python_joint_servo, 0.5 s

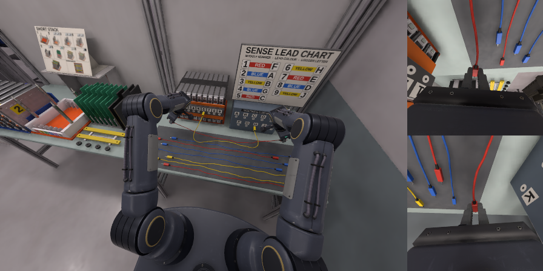R joints -8 57 -21 65 -38 55 94, 635 -346 85, 11 -48 -87, 97 23 0, 12. L joints -2 54 -8 65 -49 61 98, 633 346 103, 11 47 -87, -97 23 0, 12. Torso joints 531. Base. Camera 50 15 717, 63 13 -77, 20 -98 0
right.servo_j([-0.139, 0.995, -0.375, 1.137, -0.656, 0.959, 1.641])
right.gripper.move(0.012)
left.servo_j([-0.029, 0.938, -0.136, 1.138, -0.858, 1.062, 1.714])
left.gripper.move(0.012)
torso.move(0.531)
base.move(0.000, 0.000, 0.000)

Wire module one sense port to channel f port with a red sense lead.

right.servo_j([-0.242, 0.904, -0.305, 1.340, -0.777, 0.796, 1.493])
right.gripper.move(0.000)
left.servo_j([-0.007, 0.733, -0.051, 1.299, -0.908, 0.941, 1.367])
left.gripper.move(0.000)
